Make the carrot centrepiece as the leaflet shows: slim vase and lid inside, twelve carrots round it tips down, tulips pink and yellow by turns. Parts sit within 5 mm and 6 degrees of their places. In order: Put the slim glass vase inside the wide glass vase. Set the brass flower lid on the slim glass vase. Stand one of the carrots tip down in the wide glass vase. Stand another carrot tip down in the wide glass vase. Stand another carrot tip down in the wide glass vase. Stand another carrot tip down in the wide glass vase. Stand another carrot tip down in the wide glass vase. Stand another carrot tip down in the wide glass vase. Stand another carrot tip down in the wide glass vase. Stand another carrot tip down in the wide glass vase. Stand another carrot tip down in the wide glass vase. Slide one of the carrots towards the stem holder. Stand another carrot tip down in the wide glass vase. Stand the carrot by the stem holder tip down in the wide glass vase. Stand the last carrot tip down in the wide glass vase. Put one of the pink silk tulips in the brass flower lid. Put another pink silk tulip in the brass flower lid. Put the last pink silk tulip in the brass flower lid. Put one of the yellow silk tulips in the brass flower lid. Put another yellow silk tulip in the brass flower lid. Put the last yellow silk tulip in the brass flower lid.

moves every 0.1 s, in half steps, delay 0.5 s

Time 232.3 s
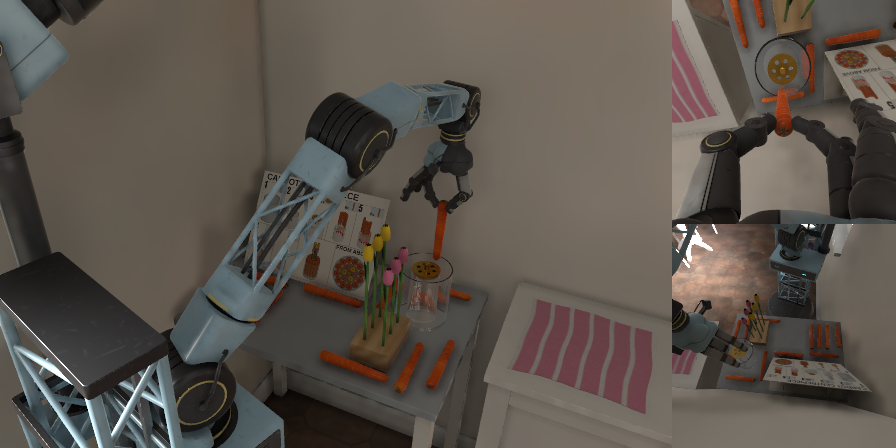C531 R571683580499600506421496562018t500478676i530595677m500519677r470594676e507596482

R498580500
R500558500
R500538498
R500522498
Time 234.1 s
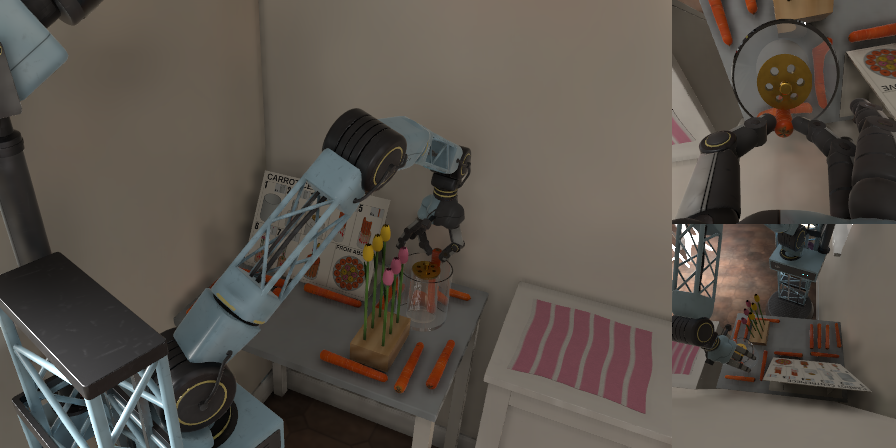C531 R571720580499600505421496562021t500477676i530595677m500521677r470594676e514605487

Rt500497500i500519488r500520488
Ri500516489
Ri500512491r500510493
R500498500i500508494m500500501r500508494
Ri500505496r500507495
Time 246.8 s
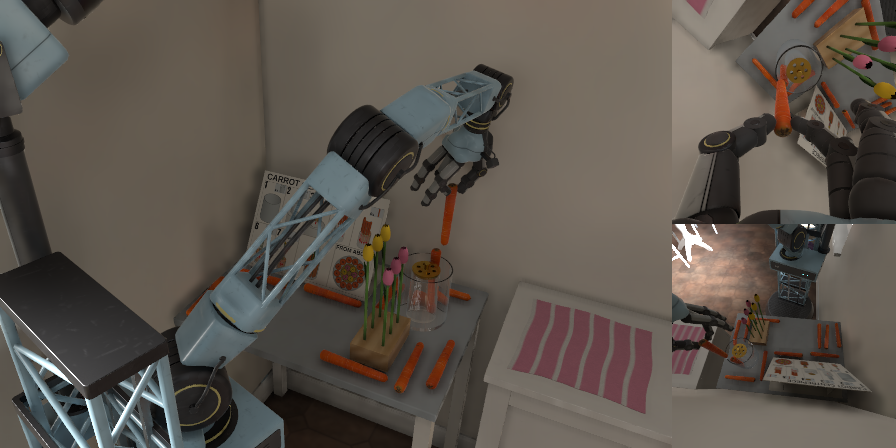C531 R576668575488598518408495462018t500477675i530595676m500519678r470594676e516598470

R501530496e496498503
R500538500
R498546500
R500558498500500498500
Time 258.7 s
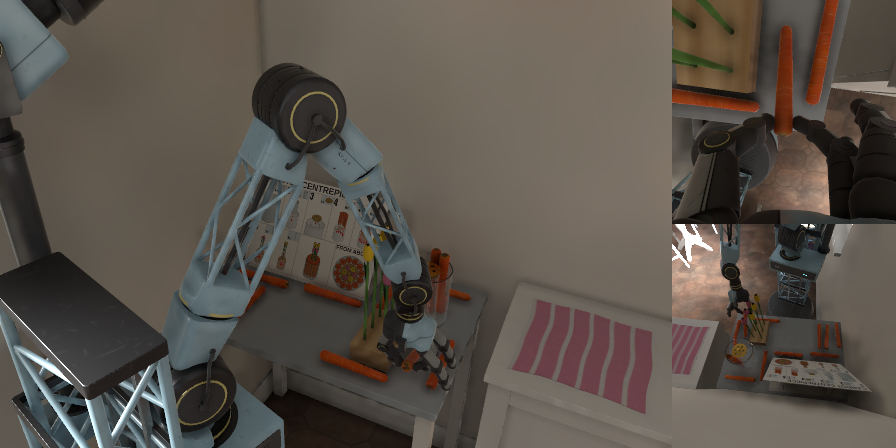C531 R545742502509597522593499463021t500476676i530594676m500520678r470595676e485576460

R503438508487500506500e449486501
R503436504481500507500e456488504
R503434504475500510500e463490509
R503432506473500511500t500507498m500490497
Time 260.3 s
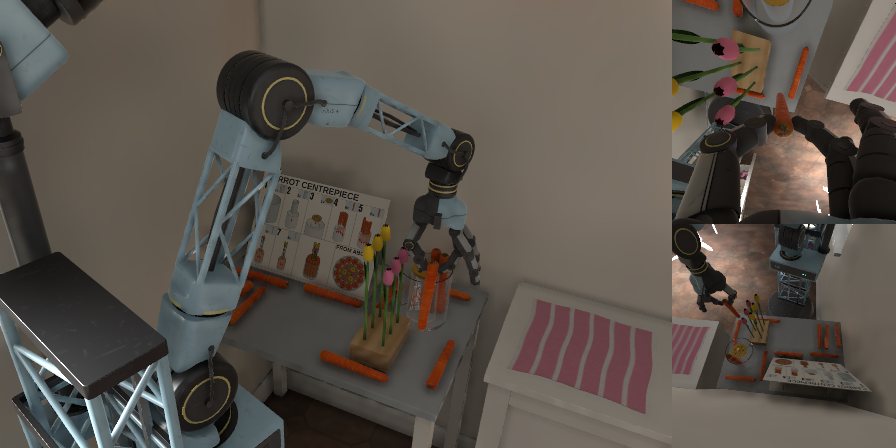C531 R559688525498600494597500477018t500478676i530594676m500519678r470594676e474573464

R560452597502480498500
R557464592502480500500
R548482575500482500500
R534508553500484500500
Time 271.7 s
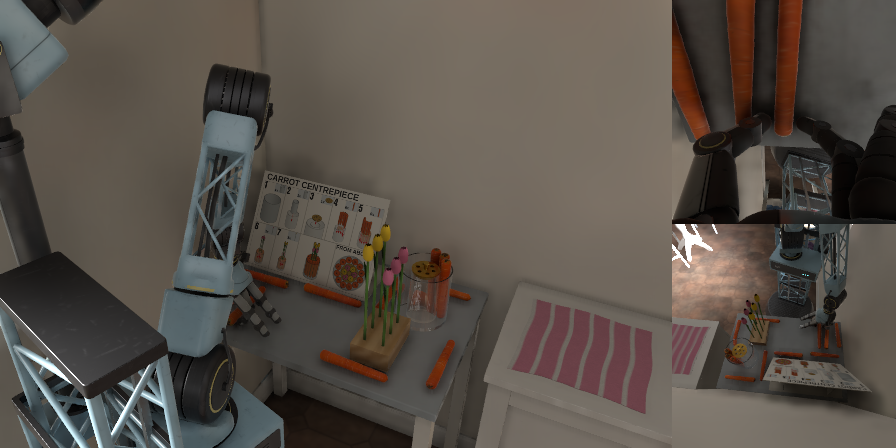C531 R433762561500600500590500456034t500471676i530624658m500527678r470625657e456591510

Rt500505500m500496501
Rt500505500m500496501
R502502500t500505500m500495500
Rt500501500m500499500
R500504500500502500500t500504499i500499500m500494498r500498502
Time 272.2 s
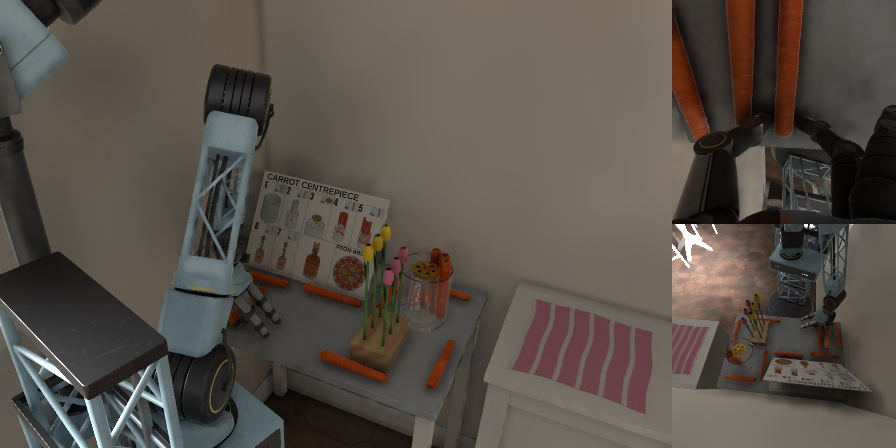C531 R433762561499600501590501456029t500473676i530624658m500525678r470625657e456591510

Rt500507497i500496503m500489496r500494505
Rt500508497i500492507m500486495r500493506
Rt500508497i500492506r500493506
R502502500t500509497i500494504r500492506
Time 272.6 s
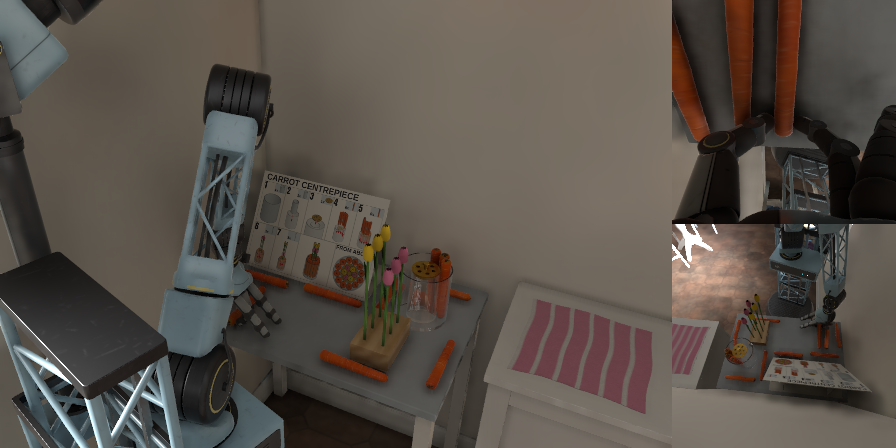C531 R433762561500600500590500456024t500475676i530624658m500522679r470625657e456591510

Ri500495504r500492506
Ri500493505r500492506
R502500500i500492505r500492505
R502486500504500497500t500508497i500497502m500488496e496490487
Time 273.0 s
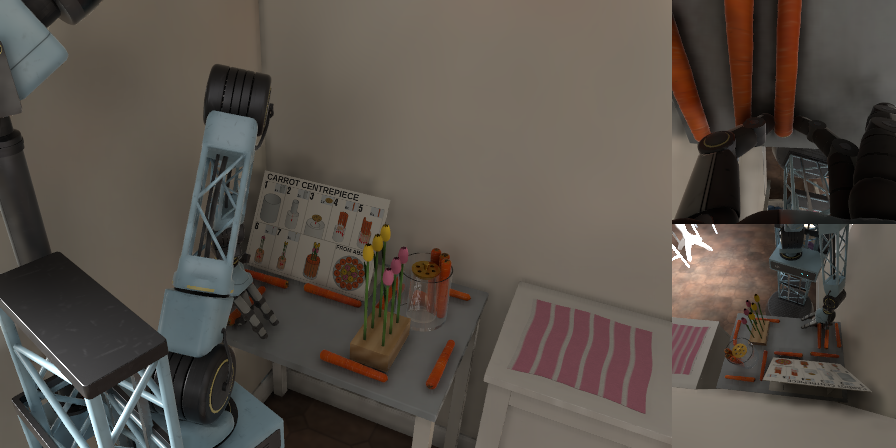C531 R433762561499600501589501455022t500476676i530616665m500521678r470619662e456591510

R502470500509500494500t500508498r500497502e487476470
R500456500513500494500i500499500m500489497r500496502e480466457
R500454500513500492500i500499500r500496502e482466454
R500456502513500492500i500498501r500497501e486470456
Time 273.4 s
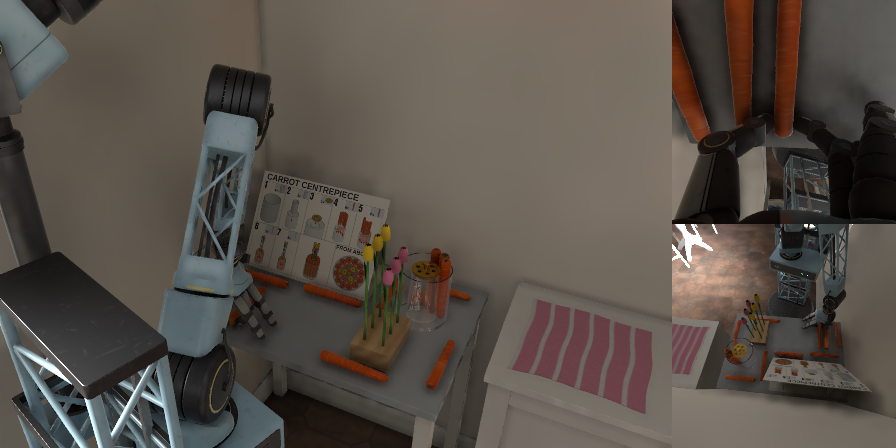C531 R433762561499600501589501455022t500476676i530607671m500521678r470609669e456591510

R501456506513500494500i500496502m500489496r500497501e487472458
R503456508513500494500t500507498i500495502r500496502e487472458
R505456507515500493500i500496502r500495502e488474457
R506458509515500491500i500496502r500495502e489476459
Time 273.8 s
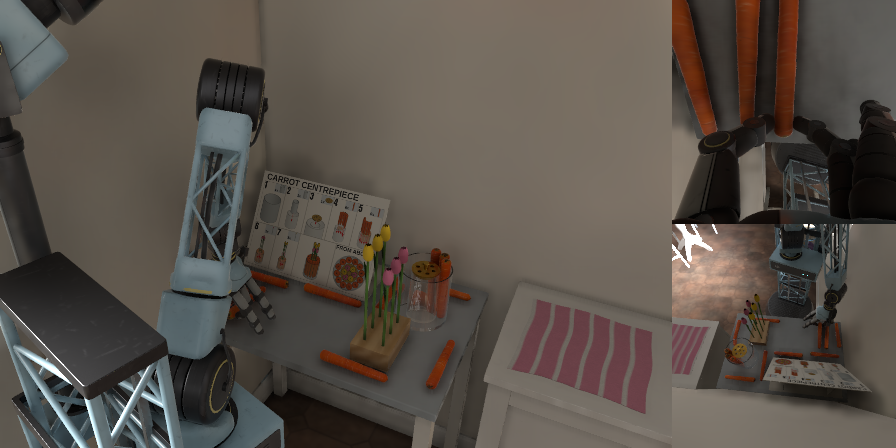C531 R433755561503600507589501455021t500476676i530605672m500521678r470604672e454587504

R506460509513500492500i500496502
R503476508509500494500
R501490504
hold
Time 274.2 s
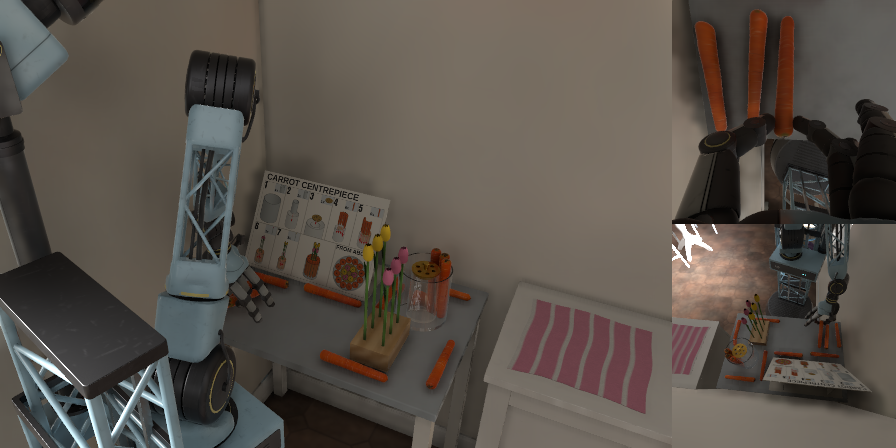C531 R434746563508598517589500455021t500477676i530600674m500521678r470599674e451581495

hold
hold
R505484505504500499500
R505482507
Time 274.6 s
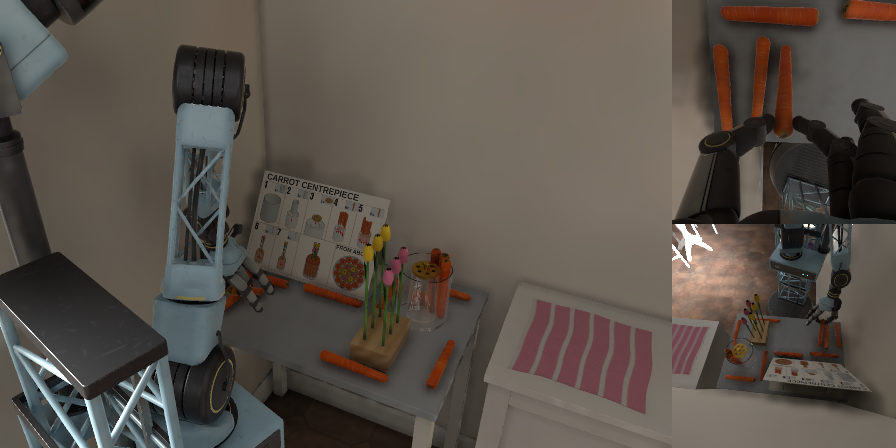C531 R435740564512596524590500455021t500477676i530596676m500521678r470595676e448577488

hold
hold
hold
hold
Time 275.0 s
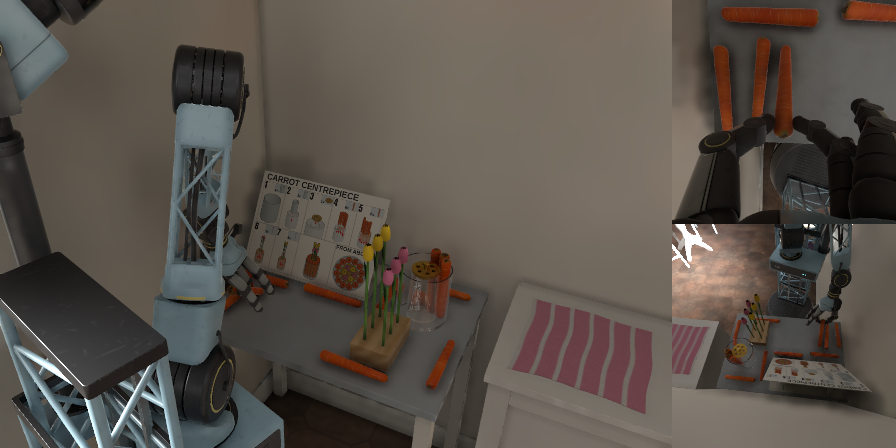C531 R435740565512596525590500455021t500477676i530596676m500521678r470595676e448577488

R503484508504500497500
R504482510
hold
R502500500502500500500
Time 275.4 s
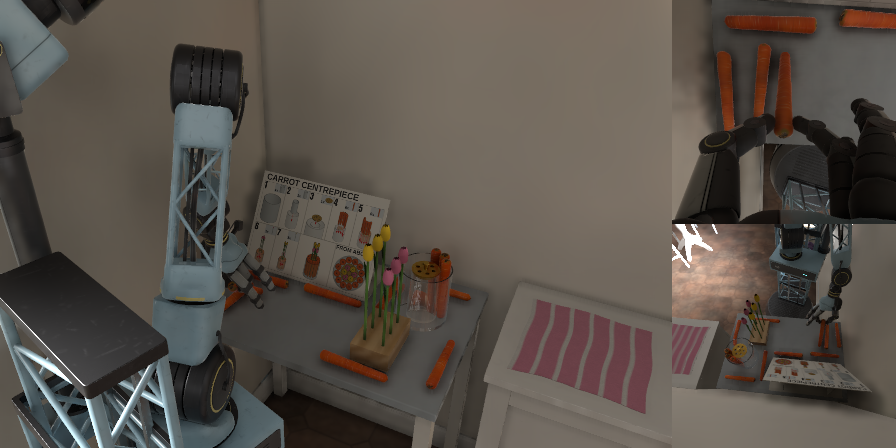C531 R435738566512596526590501455021t500477676i530596676m500521678r470595676e448576486

hold
hold
R500498500
hold
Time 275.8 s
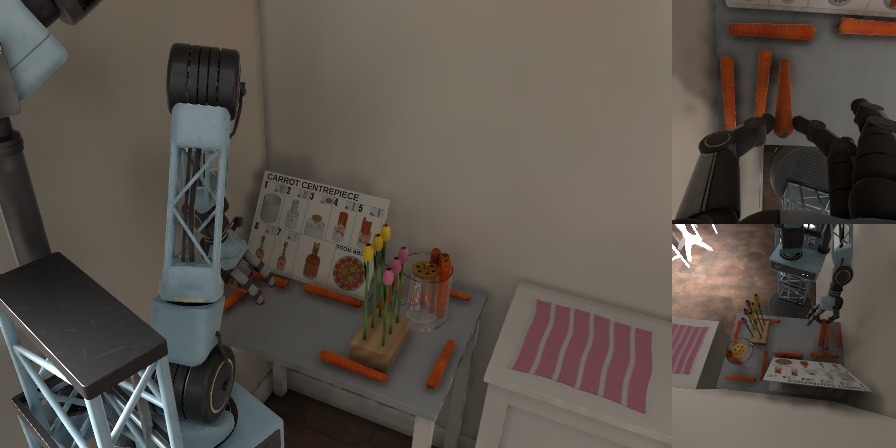C531 R436735567513595527590500456021t500477676i530596676m500520678r470595676e447575484

R506494501500496500500
R518488501500486498500
R529480501500478498500e514490473
R533472500500472500500e516488465
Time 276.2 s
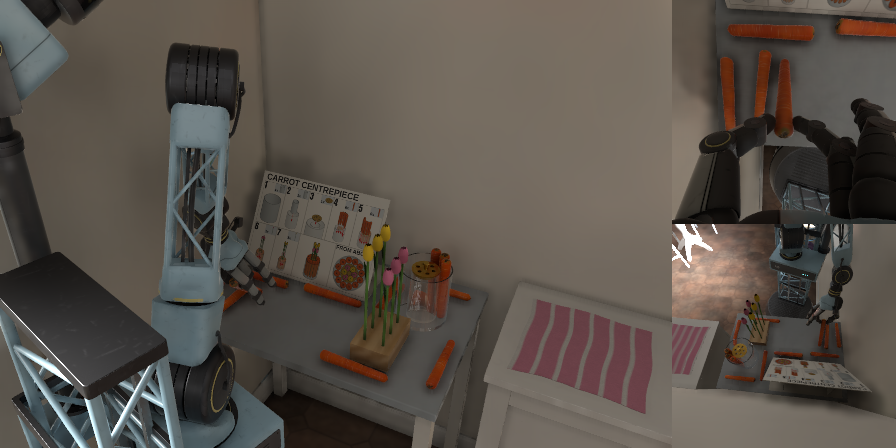C531 R436736567514595528590500456020t500477676i530596676m500520678r470595676e447575484

R531464501496472501500e526488463
R524458500490476500500e531490468
R514454500486480500500e526494473
R506454501484482503500e518494477
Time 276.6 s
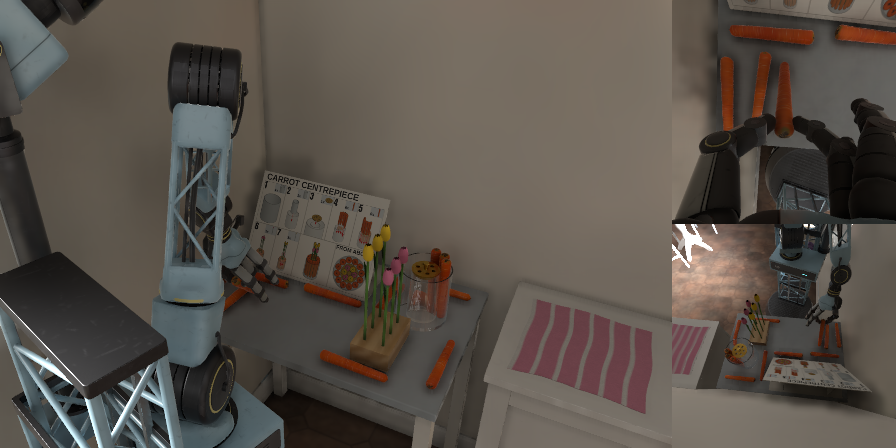C531 R438734567513595529592500461019t500477676i530596676m500520677r470595676e448574483

R508448501482482503500
R514432502476476502500
R523416502470468501500t500507498i500499500m500492498r500499500
R542412507470464503500
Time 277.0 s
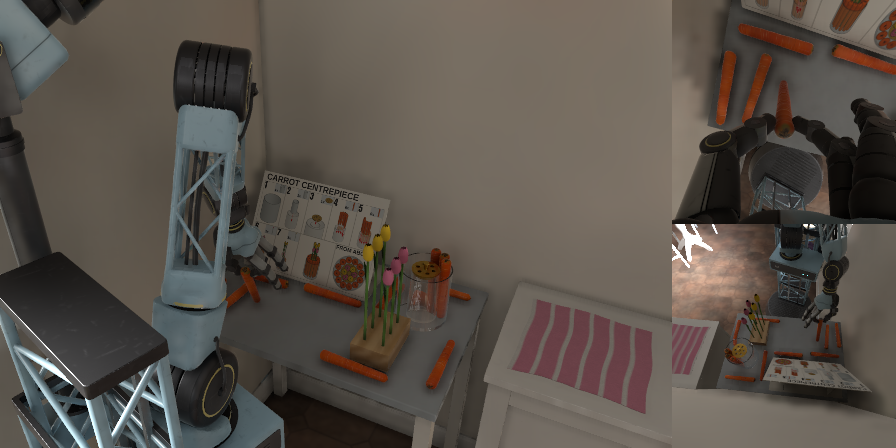C531 R444726567507596526598498479018t500478676i530596676m500519677r470595676e453572476

R568418515474464503500
R595434520482468501500
R612452523490474500500m500489496
R622466525496478499500
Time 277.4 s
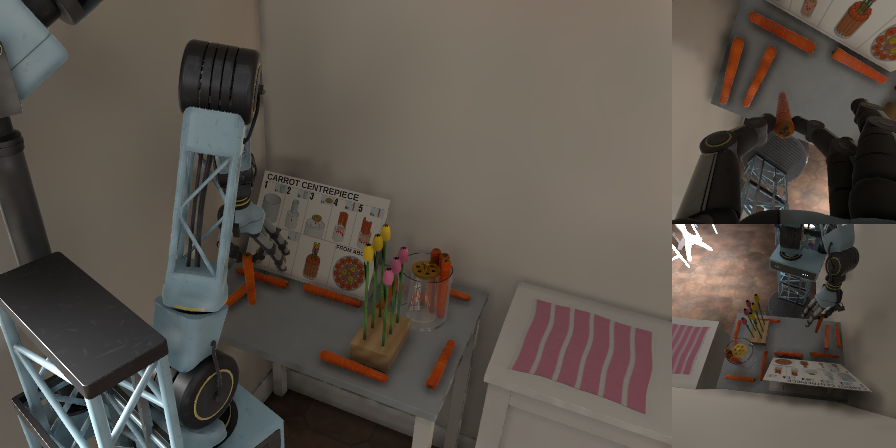C531 R446714567503599513600498495017t500478676i530596676m500519677r470595676e456571470

R625470527498478500500
R622470525500478500500
R622468525500478498500
R622468525500478498500
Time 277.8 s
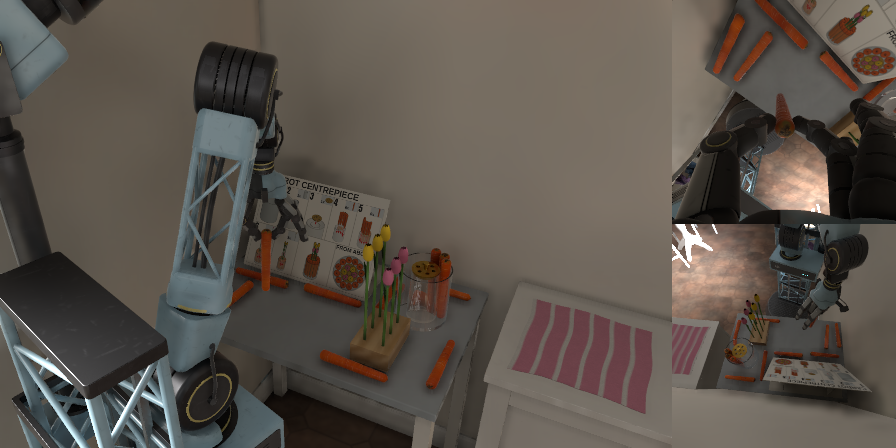C531 R461698570500600499598500520019t500478676i530595676m500520678r470594676e463571470

R622470525500478498500
R622470525500480498500
R620468526500480498500
R620470526500478498500e562538520
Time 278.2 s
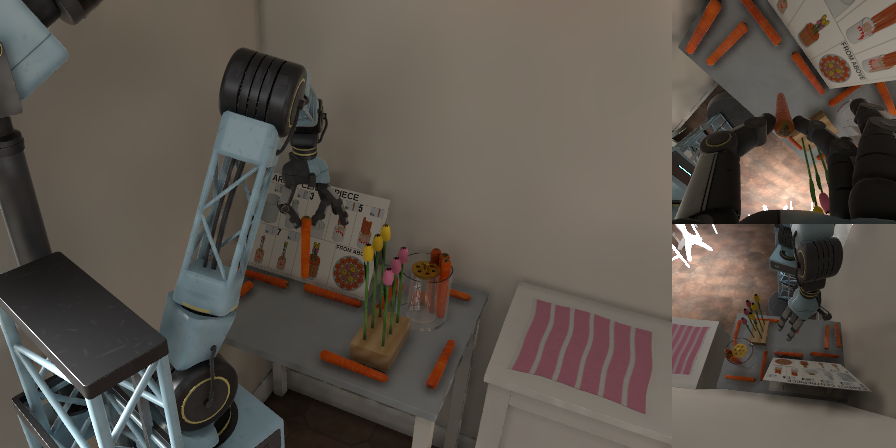C531 R489690576500600498593501538020t500477676i530595676m500521678r470594676e475576472

R620470526500478500500e565542521
R622470525500478500500e563546525
R620468526500478498500e560548530
R620470526502478498500e556554533
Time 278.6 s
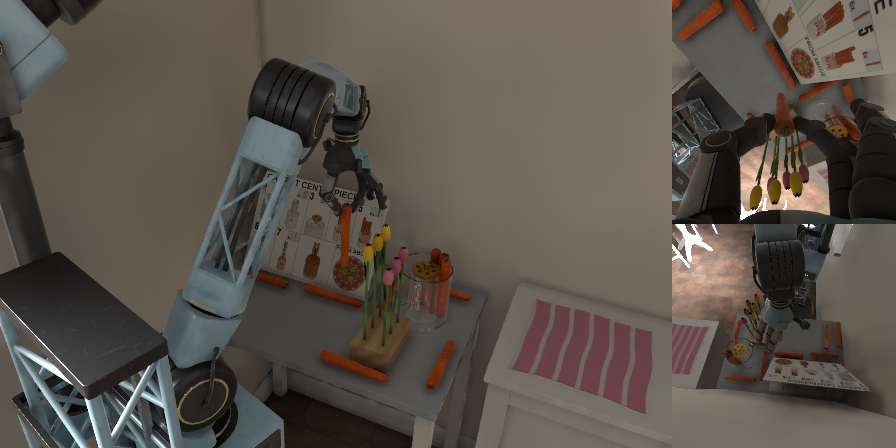C531 R515684582501600498586501552020t500477676i530595676m500521678r470594676e486581476

R620470526502478498500e556560539
R614472525500480498500
R608472524500482498500
R582478518500486498500
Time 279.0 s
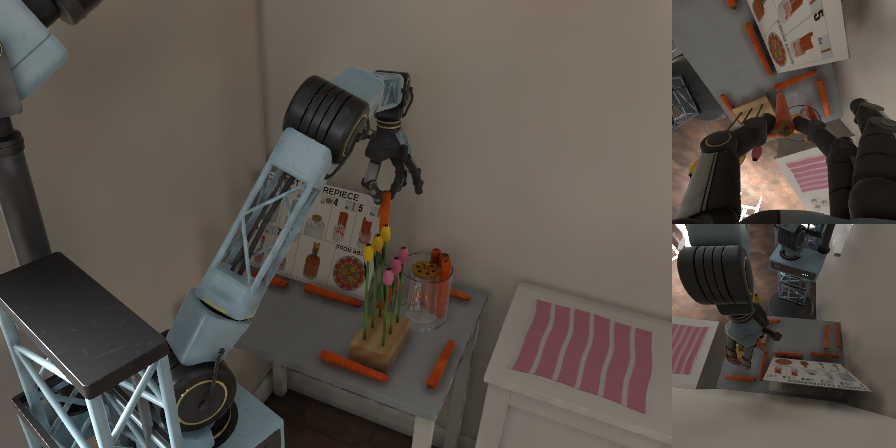C531 R537678587501600498577501564020t500477676i530595676m500521678r470594676e497588480

R555486513500490498500
R526492508500494498500
hold
hold
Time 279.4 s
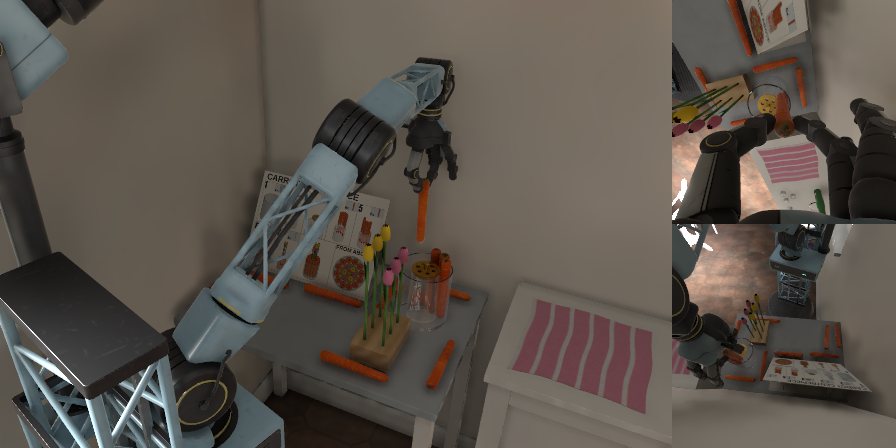C531 R565671592501600498565501576020t500477676i530595676m500521678r470594676e511605491

hold
R495500495508500501500
R494500487517500503500t500511496i500501499m500483494r500502500
R493498481519500505500t500513495m500479492
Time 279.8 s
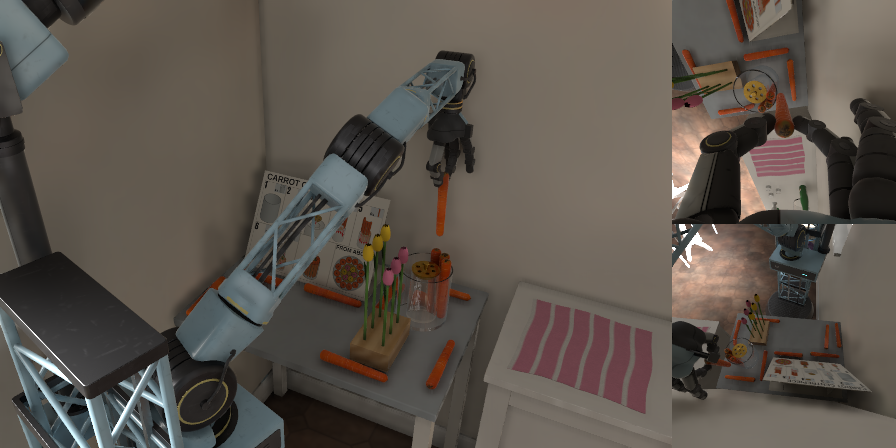C531 R572669594501600498561501579020t500477676i530595676m500521678r470594676e514611495

R493498485517500505500t500514494m500478491r500501500
R495500495511500504500i500500501r500499500
R497498496i500499501
hold
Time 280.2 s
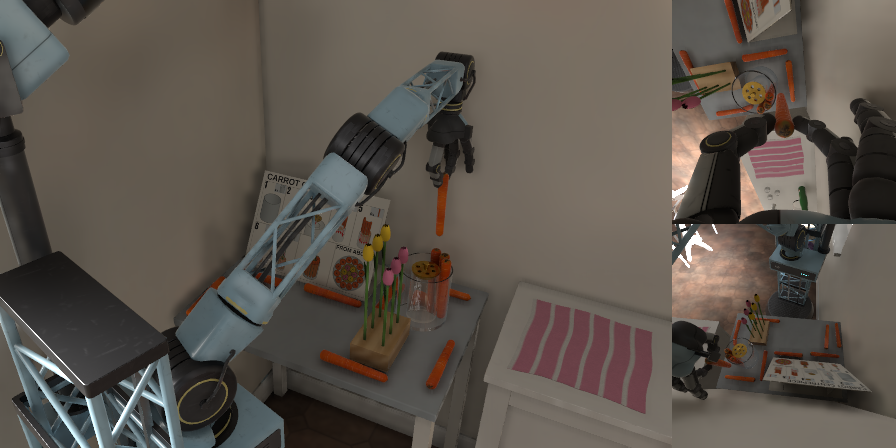C531 R572670593501600503561497579020t500477676i530595676m500521678r470595676e514607490

hold
hold
hold
R490500488498500498500
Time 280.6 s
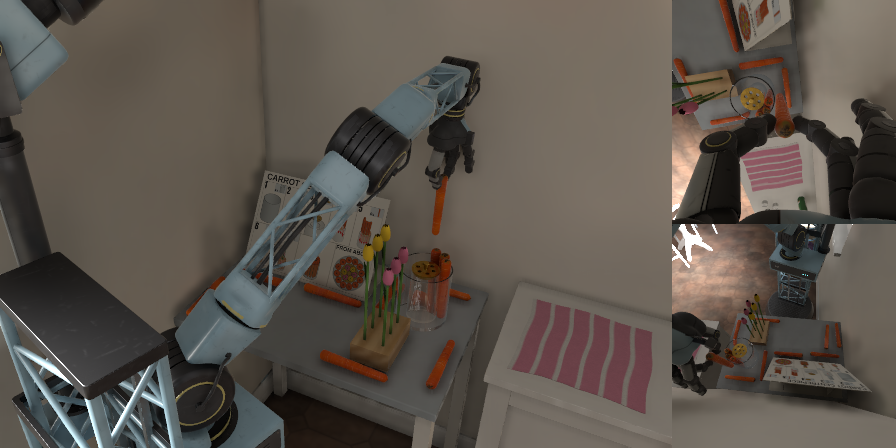C531 R571669591498599511561492578019t500478676i530596676m500521678r470595676e515603483

R477502476497500496500
R470502469497500496500
R471506471497500496500e482470467
R480514481
R490522492
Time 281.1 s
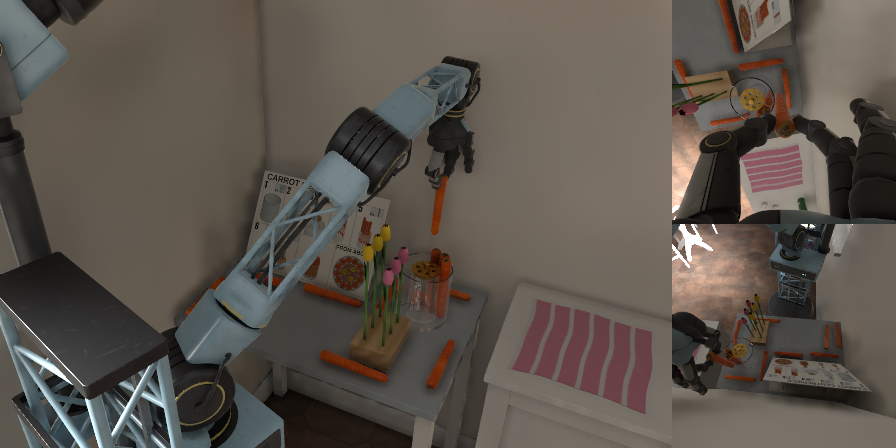C531 R570670591498599511562492578019t500478676i530595676m500521678r470595676e514602482

R498530498
R500536500
R500542500
R500552500
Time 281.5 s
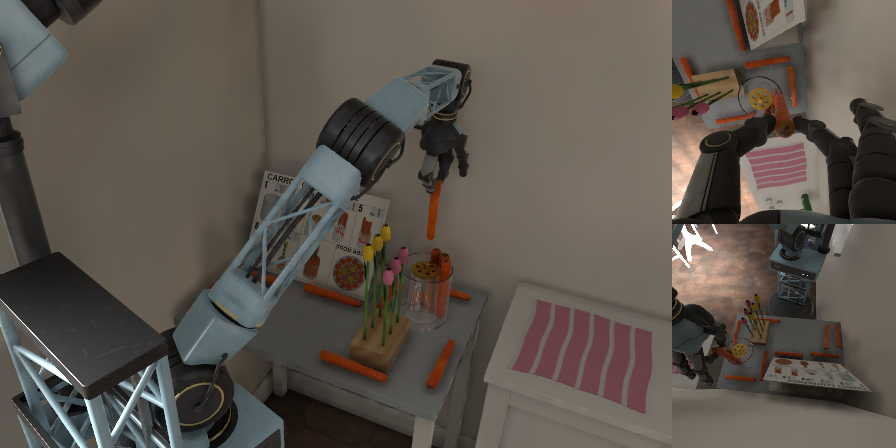C531 R565671586501600509561492579019t500478675i530595676m500521678r470595676e510596476

R500566500
R502572500
R502580500e521518502
R502586500e523520502
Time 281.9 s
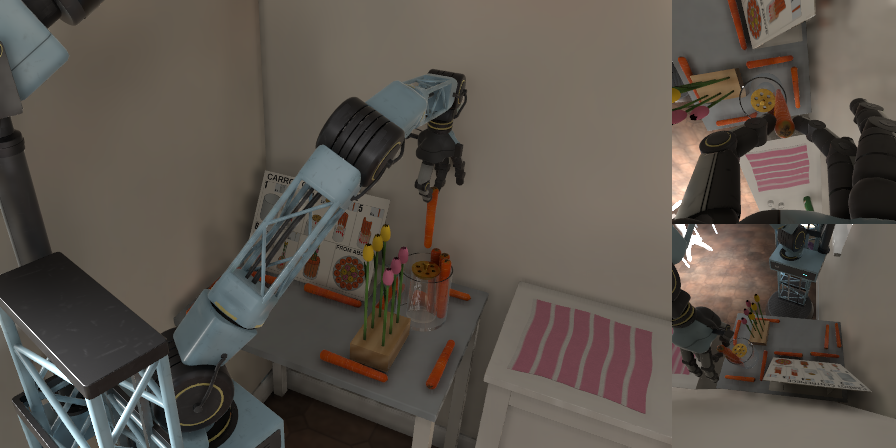C531 R564676585501600509561492579019t500478675i530595676m500521678r470595676e511597476

R502588498e521522506
R502586498e518522509
R500580500e518522509
R500570500e516520509
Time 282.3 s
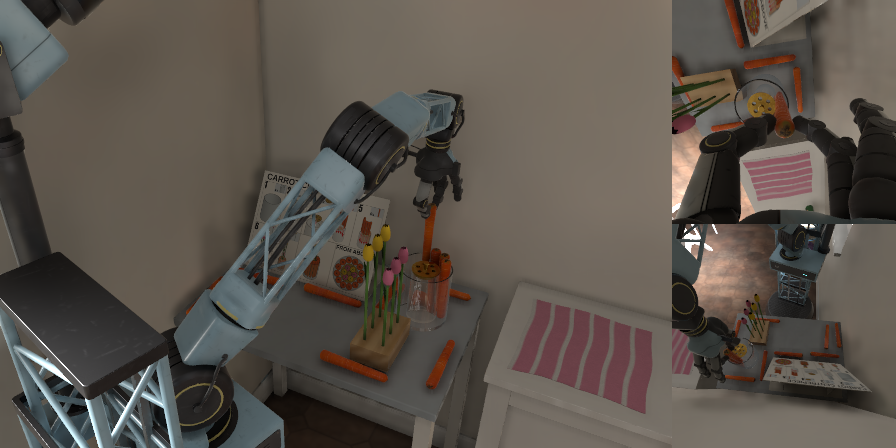C531 R564690585501600509561493579019t500478675i530595676m500521678r470595676e513599477

R500550498e511516506
R500530500e507510503
R500516500
R500512500
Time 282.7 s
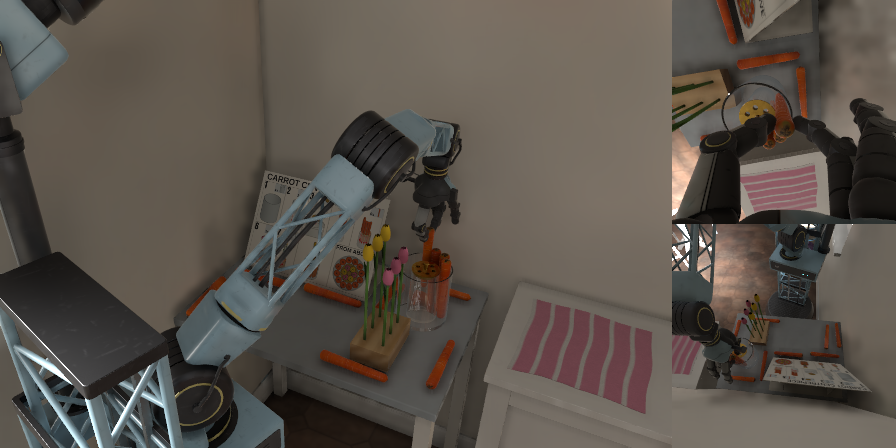C531 R565708585501600509561493579019t500478675i530595676m500521678r470595676e518604478

R500508500
hold
hold
Rt500506498m500488496
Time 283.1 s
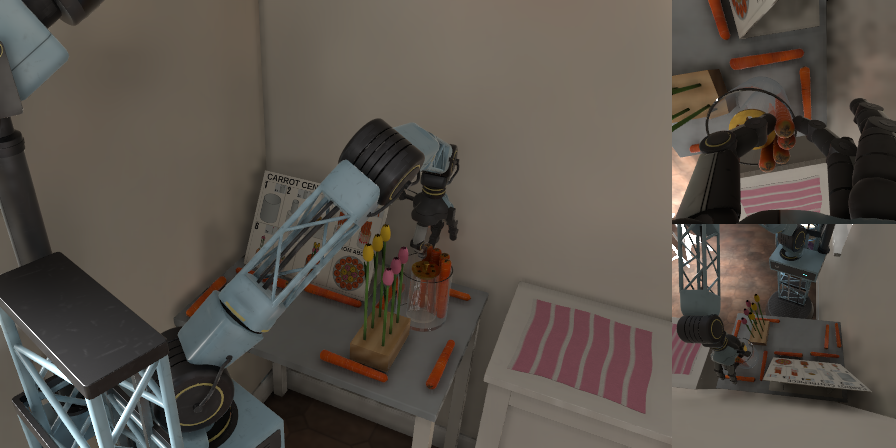C531 R565720585501600509561492579019t500478675i530595676m500521678r470595676e521608480

Rt500500501m500499500
Rt500499500m500501500
hold
Rt500499500m500501500
Rt500499500
Rt500495500i500502499m500505500r500502499
Rt500493500i500515492m500505499r500514493
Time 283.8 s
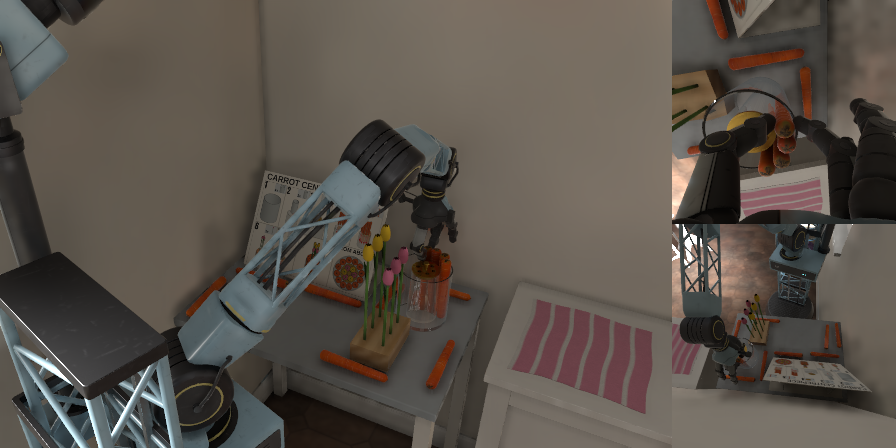C531 R565721585501600509561492579022t500477676i530595676m500522679r470595676e521608480

Rt500492500i500520489r500520489
Rt500493500i500522486m500501499
Rt500494500i500516489r500516489
Ri500510492m500499500r500511491
Rt500497501i500506495r500508493
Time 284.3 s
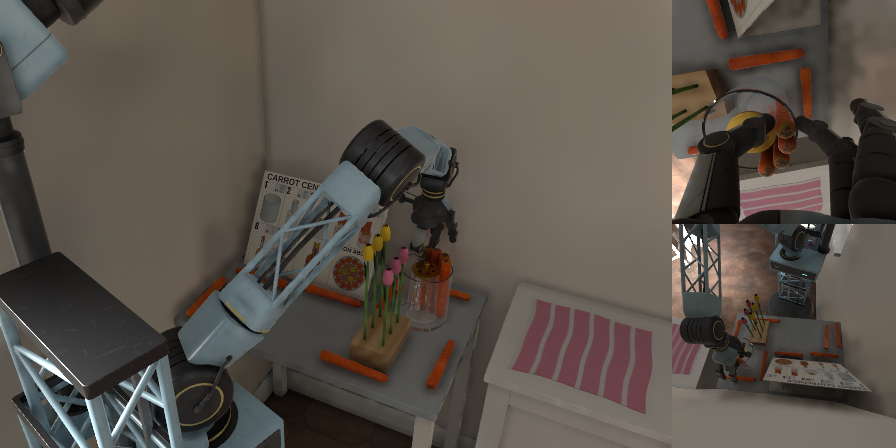C531 R565721585501600509561492579029t500474675i530598675m500526678r470599674e521608480

R500500500r500504496
Rt500499501i500502498
R500500500t500500501
R500498500
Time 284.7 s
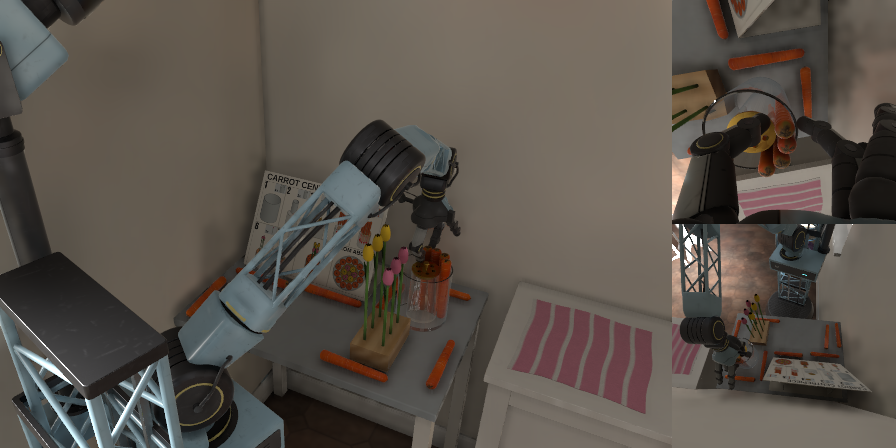C531 R565721585501600509561492579036t500469675i530620661m500528678r470618662e521608481

Rt500501501r500501500
R500486500
R500464498t500503500
R500438500
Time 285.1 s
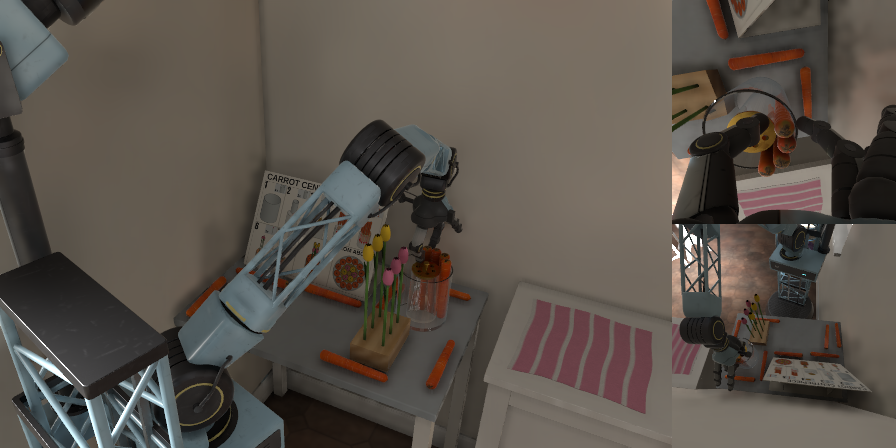C531 R565721585501600509561492579036t500468676i530624658m500527678r470624657e521608481

R500420500500500498500t500502499
R500406500498498498500
R498398500e478476492
R498394498496498499500e480478491
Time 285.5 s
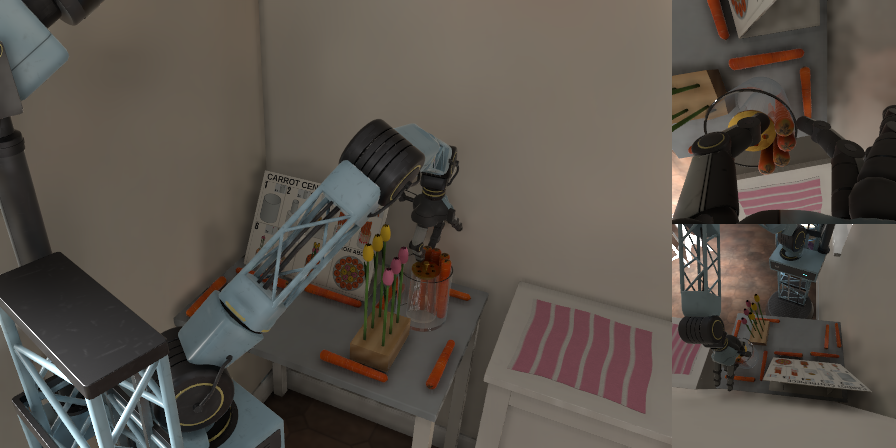C531 R565718585501600509561492579035t500469677i530624657m500527678r470625657e520607480

R493396495496498499500
R479402483495496497500
R462414468495496497500
R443434453496498499500
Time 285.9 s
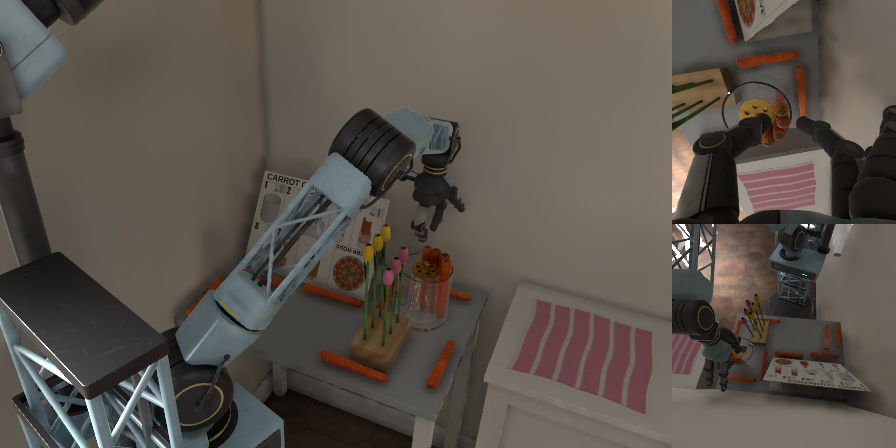C531 R565702585502600509561492579033t500471676i530624657m500527678r470625657e516602478

R431456443496498499500
R424478436496498499500
R424490436496498499500
R426498436496498499500
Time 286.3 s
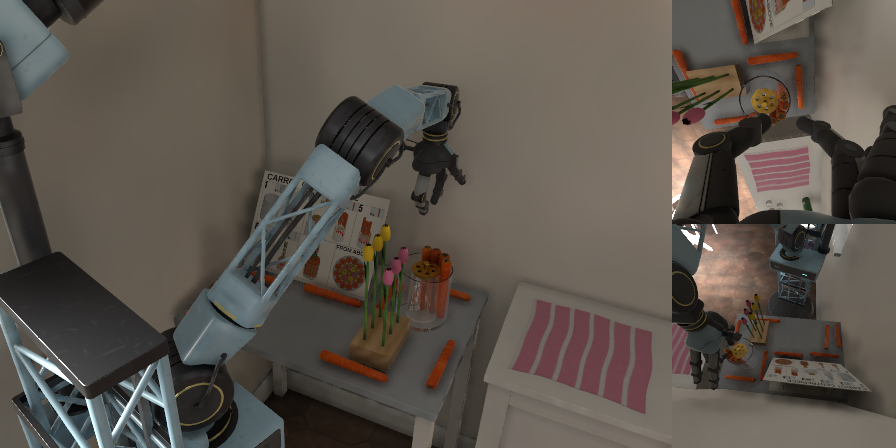C531 R561679581504600506559493581033t500471676i530624657m500527678r470625657e508593474

R426500438496496499500e418454462
R424500438e413456465
R424498436496498501500e409460465
R425500434496498501500e405464466
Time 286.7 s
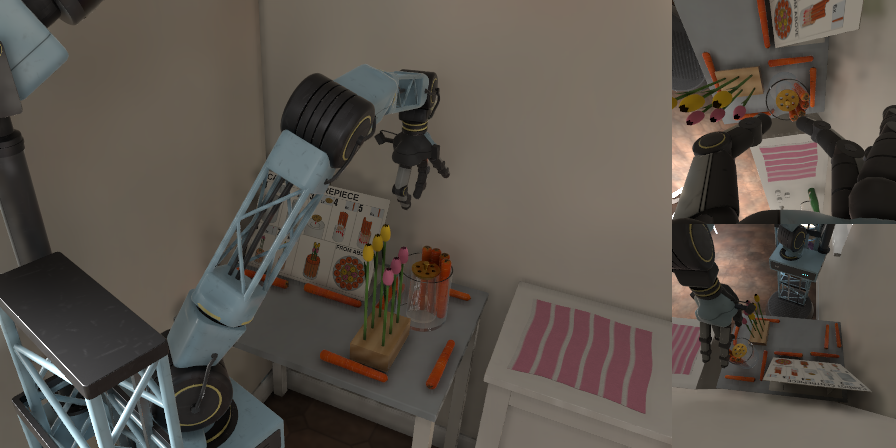C531 R547673570505600504557493582033t500471676i530624657m500527678r470625657e498583466

R421498433496498499500
R417500433496498499500
R419504433496498499500
R424512434496498499500
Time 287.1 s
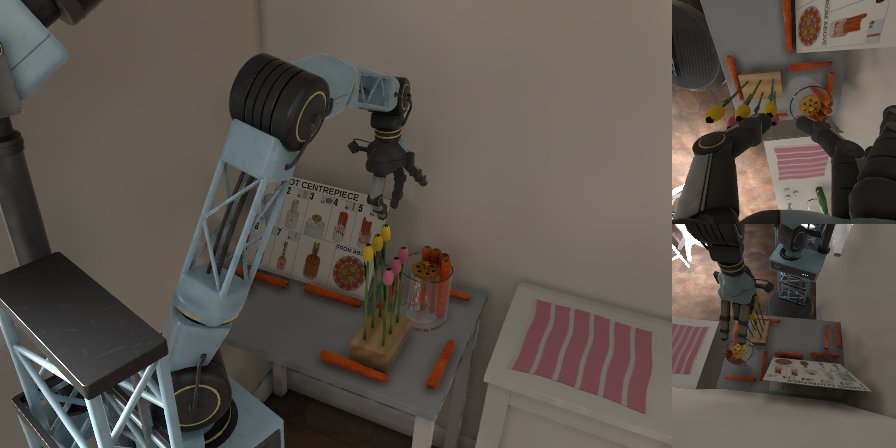C531 R532673557507600503556494583033t500471676i530624657m500527678r470625657e480573456

R426530438494498499500
R433550445494496499500
R452574458
R467590471496498499500
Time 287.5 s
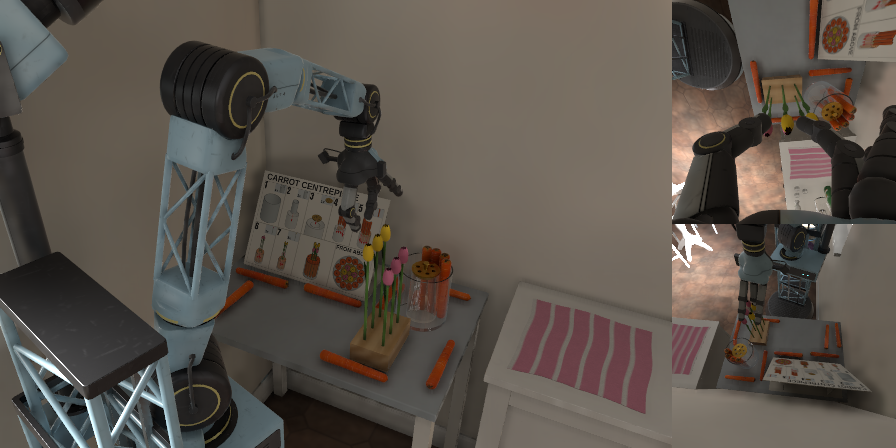C531 R515673543508600501554495584033t500471676i530624657m500527678r470625657e459566448

R483602487496498499500
R493606497496496499500
R498606500498496498500
R500604500
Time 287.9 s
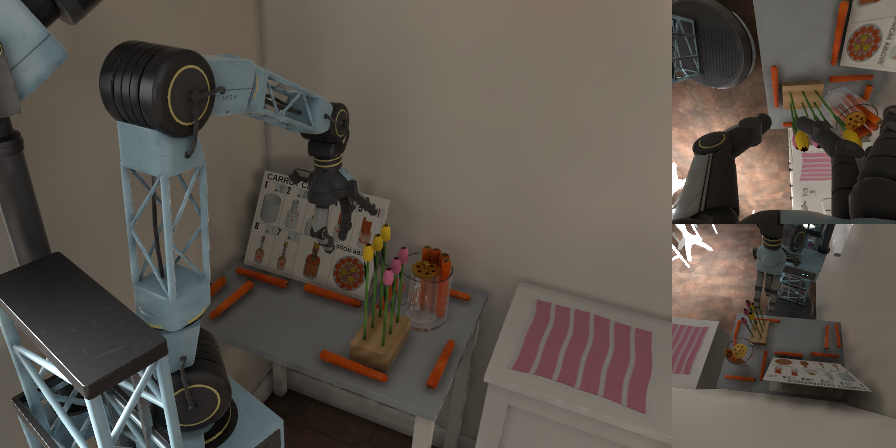C531 R500683529510599498552497585033t500471676i530624657m500527678r470625657e440564441

R498604500499498496500
R500606500497498496500
R500606502497498496500
R500604502
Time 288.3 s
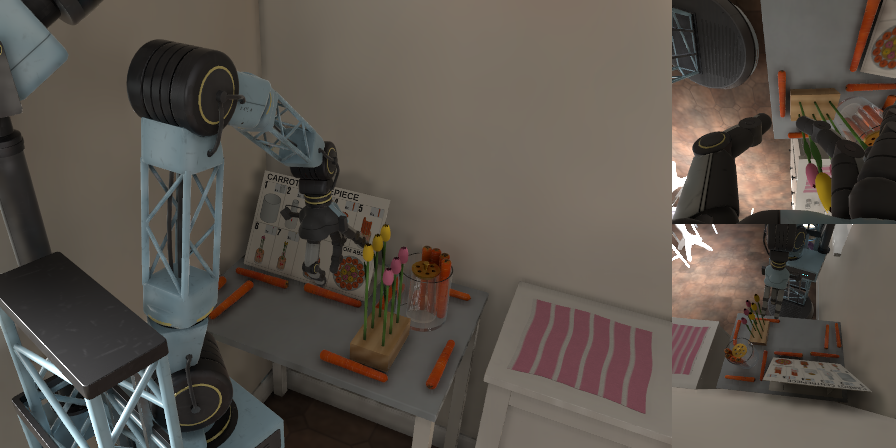C531 R498705528511599495550499586033t500471676i530624657m500527678r470625657e453565447

R500602500499496496500
R500596500
R500574500500498498500
R500548500500498498500
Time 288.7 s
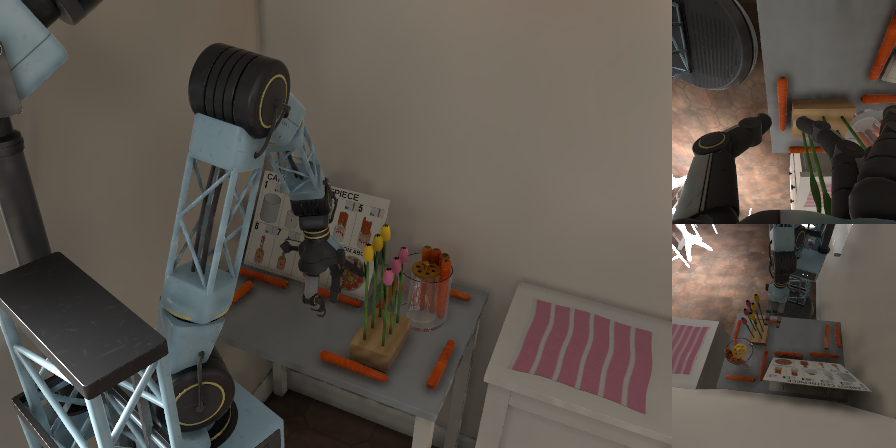C531 R497724527513599493550500587033t500471676i530624657m500527678r470625657e466569456

R502522500
R500508502
hold
hold
